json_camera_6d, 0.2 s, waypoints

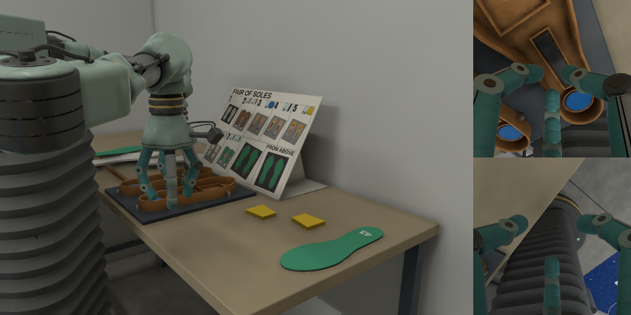R -121 68 710, 0 97 25, -74 17 -65, 56, tips 0 -36 147, 31 18 147, -31 18 147. L -144 56 1007, 5 98 18, 58 12 -81, 22, tips 0 19 147, 17 -10 147, -17 -10 147. Base. Camera 1176, -1 -97 -26
{"right": {"position": [-0.121, 0.068, 0.710], "rotation": [0.677, 0.185, -0.713, -0.736, 0.172, -0.654], "gripper": 0.056, "thumb": [0.000, -0.036, 0.147], "index": [0.031, 0.018, 0.147], "middle": [-0.031, 0.018, 0.147]}, "left": {"position": [-0.144, 0.056, 1.007], "rotation": [0.814, -0.142, 0.563, 0.578, 0.120, -0.807], "gripper": 0.022, "thumb": [0.000, 0.019, 0.147], "index": [0.017, -0.010, 0.147], "middle": [-0.017, -0.010, 0.147]}, "base": [0.000, 0.000, 0.000]}

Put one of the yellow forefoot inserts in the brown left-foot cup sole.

{"right": {"position": [-0.121, 0.068, 0.710], "rotation": [0.677, 0.185, -0.713, -0.736, 0.172, -0.654], "gripper": 0.056, "thumb": [0.000, -0.036, 0.147], "index": [0.031, 0.018, 0.146], "middle": [-0.031, 0.017, 0.147]}, "left": {"position": [-0.146, 0.045, 1.004], "rotation": [0.815, -0.141, 0.563, 0.578, 0.122, -0.807], "gripper": 0.022, "thumb": [0.000, 0.019, 0.147], "index": [0.017, -0.010, 0.147], "middle": [-0.017, -0.009, 0.146]}, "base": [0.000, 0.000, 0.000]}
